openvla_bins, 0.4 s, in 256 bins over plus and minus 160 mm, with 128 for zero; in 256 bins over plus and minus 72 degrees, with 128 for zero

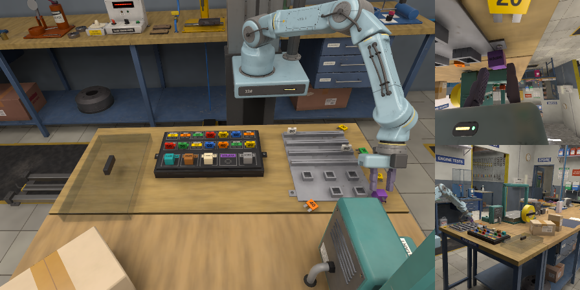R 462 113 722, -3 99 11, 100 3 1, 34. Base. Camera 1485, -5 -75 -66

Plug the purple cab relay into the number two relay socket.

128 135 130 128 128 128 119 128 128 128
